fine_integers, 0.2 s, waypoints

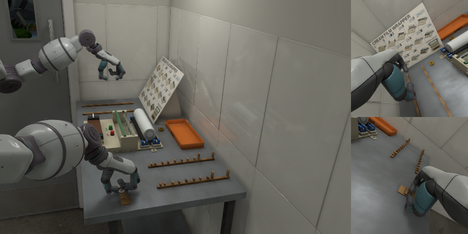R 632 -237 807, 0 0 -100, 100 0 0, 4, tips 24 40 134, 27 76 136, 9 54 93. L 684 544 973, -1 -1 -100, -100 -1 1, 24, tips 24 -27 133, 25 -89 135, 9 -54 93. Base. Camera 523 -1140 1476, 28 88 -39, 96 -28 5
63201,-23732,80655,22187,22223,-76,431,2427,4027,13352,2653,7587,13595,876,5408,9271,68427,54415,97326,22259,-22039,14,2373,2417,-2730,13343,2492,-8863,13481,860,-5424,9295,0,0,0

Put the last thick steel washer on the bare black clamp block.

63149,-23745,82117,22186,22224,-80,0,2426,4332,13147,2655,7239,13389,876,5308,8875,68434,54411,97329,22259,-22039,14,2336,2421,-2786,13321,2466,-8873,13519,860,-5437,9319,-2,5,2
